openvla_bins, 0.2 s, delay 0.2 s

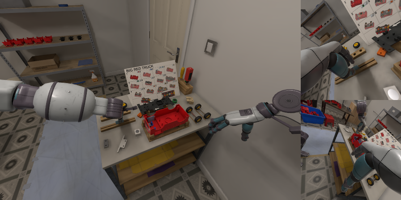R 370 163 579, 0 76 65, -95 -21 24, 119, tips 21 -14 152, 30 130 154, 6 130 154. L -197 115 772, -3 71 70, 40 65 -65, 18, tips 21 -39 153, 33 -77 155, 9 -77 155. Base. Camera 662, 0 -76 -66

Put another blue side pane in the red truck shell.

128 128 128 128 128 128 255 128 128 128 128 128 128 128 128 128 128 132 132 128 129 127 38 128 128 128 128 128 128 128 128 128 128 128 128
